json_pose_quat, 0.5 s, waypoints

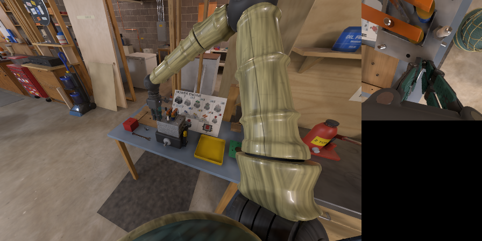R 743 -254 215, 0 -1 -100, -66 75 -1, 12. Base. Head -32 38. Camera 124 -46 683, 67 -42 -62, -53 -85 0
{"arm": {"position": [0.743, -0.254, 0.215], "rotation": [0.000, -0.352, 0.936, -0.004], "gripper": 0.012}, "base": [0.000, 0.000, 0.000], "head": [-0.560, 0.663]}

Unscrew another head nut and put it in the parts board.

{"arm": {"position": [0.729, -0.250, 0.215], "rotation": [0.000, -0.733, 0.680, -0.001], "gripper": 0.009}, "head": [-0.557, 0.662]}
